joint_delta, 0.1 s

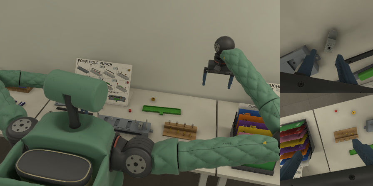R joints 159 79 -133 115 -69 108 -145, 555 -525 512, 0 0 -100, 0 100 0, 110. L joints 94 55 -109 119 84 -75 25, 654 240 108, 0 -1 -100, 64 77 0, 44. Torso joints 671. Base. Camera -670 -395 1296, 79 16 -59, 21 -98 2

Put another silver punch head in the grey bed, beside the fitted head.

R500500500499500501499500 L486506481490481523485500 T499 B500500500
